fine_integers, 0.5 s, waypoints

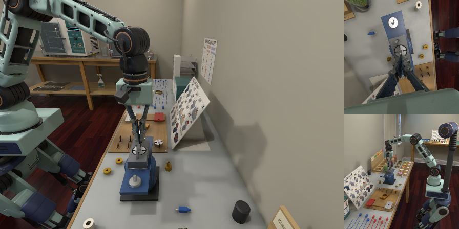R 554 -165 207, 0 0 -100, -100 0 0, 3. Base. Camera 631 -600 514, 6 88 -47, 100 -5 3
55409,-16549,20661,-22162,22216,15,291,0,0,0

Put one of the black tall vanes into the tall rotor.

55225,-16471,20086,-22160,22220,18,34,9,19,0
